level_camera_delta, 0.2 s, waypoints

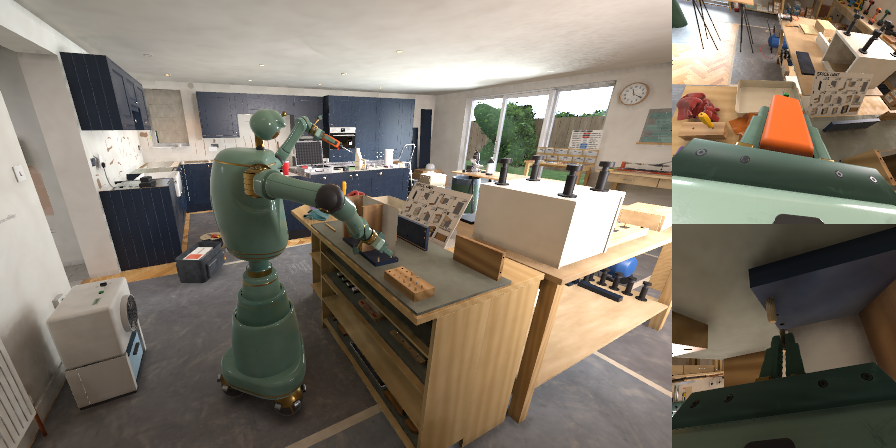R 229 518 1125, 69 67 28, -38 1 92, 6. L -23 73 1823, 86 49 16, 17 2 -98, 42. Base. Camera 1431, 0 32 95, 100 1 0

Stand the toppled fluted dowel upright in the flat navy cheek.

R500503500500500500494 L499499500500500500490 B500500500
